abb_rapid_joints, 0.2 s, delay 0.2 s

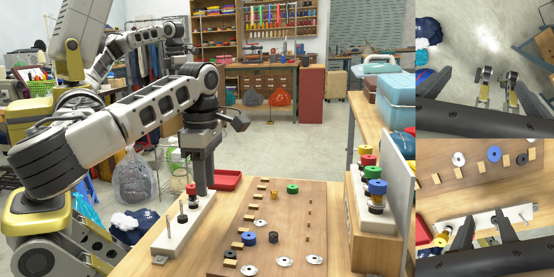R joints 86 105 -66 126 -77 106 -116, 254 -423 102, 0 0 -100, -65 -76 0, 38. L joints 135 44 -110 100 123 -97 52, 404 199 212, 0 0 -100, 0 -100 0, 110. Torso joints 283. Base. Camera 32 -1014 377, 35 89 -27, 92 -38 -6
T_ROB_R: MoveAbsJ [86.3,104.8,-66.1,126.2,-76.8,105.6,-115.7], vmax, fine, tool0;
T_ROB_R: g_MoveTo 37.6;
T_ROB_L: MoveAbsJ [135.1,43.6,-110.3,99.5,123.1,-97.1,52.3], vmax, fine, tool0;
T_ROB_L: g_MoveTo 110.0;
Set_torso [283.2];
Set_base [0.0,0.0,0.0];

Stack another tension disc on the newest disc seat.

T_ROB_R: MoveAbsJ [81.8,91.5,-66.3,107.9,-85.0,104.6,-122.1], vmax, fine, tool0;
